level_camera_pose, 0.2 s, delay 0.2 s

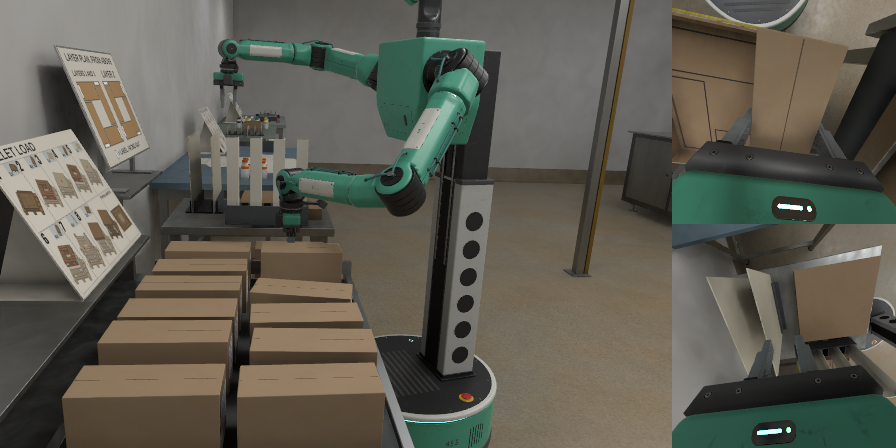R -411 108 2128, -1 100 -1, 99 1 11, 33. L -112 485 1490, 0 100 -1, 10 0 -99, 80. Base. Camera 1267, 1 26 97, 100 -4 0
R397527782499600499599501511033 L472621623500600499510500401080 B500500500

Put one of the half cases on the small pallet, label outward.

L471627623500600500510500401066
